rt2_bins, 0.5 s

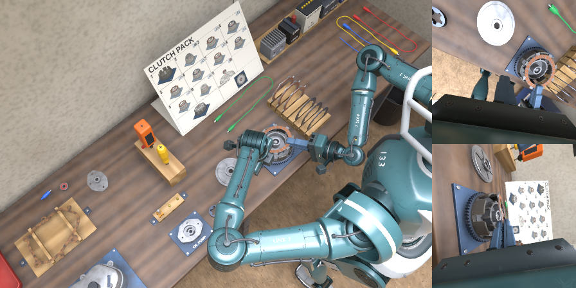R 381 48 94, 88 37 -31, 29 11 95, 3. L 382 192 144, -2 -20 -98, 32 -93 18, 0. Base. Camera 82 597 1328, 34 -27 -90, -68 -74 -4

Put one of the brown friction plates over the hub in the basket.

0 128 128 114 128 128 128 255 128 128 128 128 128 128 254 128 128 128
